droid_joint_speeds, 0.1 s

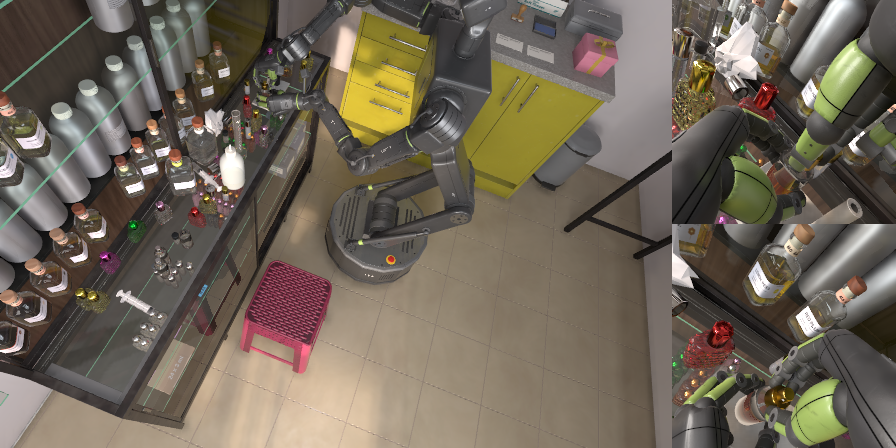R joints 95 13 -117 76 60 -59 89, 619 -55 88, 2 0 -100, 99 -16 2, 14, tips 16 32 124, 25 61 125, 5 60 125, -10 43 56, -22 42 51. L joints 30 -1 -50 74 -39 -54 143, 620 -53 46, 70 -58 -42, -63 -78 1, 29, tips 15 -24 124, 24 -66 125, 6 -69 125, -10 -43 56, -22 -42 51. Torso joints 438. Base. Camera 314 1059 1142, -5 -50 -86, -97 -18 16

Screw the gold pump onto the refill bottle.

[0.00, 0.00, 0.00, 0.00, 0.00, 0.00, 0.00, 1.00, 0.000, 0.000, 0.000, 0.000, 0.000, 0.000, 0.000, 0.000, 0.000, 0.000, 0.000, 0.000, 0.000, 0.000, 0.000, 0.00, 0.00, 0.00, 0.00, 0.00, 0.00, 0.00, 0.64, 0.000, 0.022, 0.000, -0.003, -0.024, 0.001, 0.001, -0.023, 0.002, 0.000, 0.000, 0.000, 0.000, 0.000, 0.000, 0.000, 0.000, 0.000, 0.00]
